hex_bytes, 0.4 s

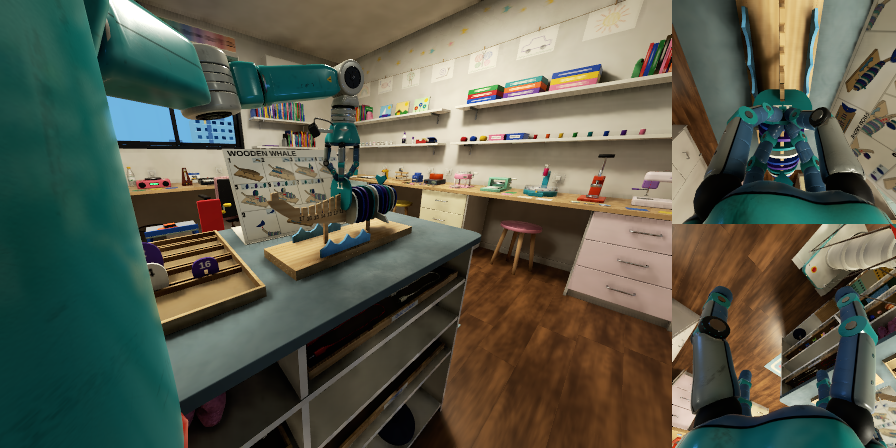R 353 -90 -64, 0 100 0, -62 0 78, 126, tips 0 -73 123, 72 0 123, 0 72 123, -72 0 123. L 14 55 588, -2 100 4, -100 -3 5, 5, tips 0 10 122, 11 0 121, 0 -8 122, -8 0 122. Base. Head 52 17. Camera 1089, 0 30 95, 100 0 0

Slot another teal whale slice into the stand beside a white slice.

8008008008008008000008008008008008008008008008008008008008167F695B800800800FFF80080080080C8008007F37FF7FC800800800800800800800800
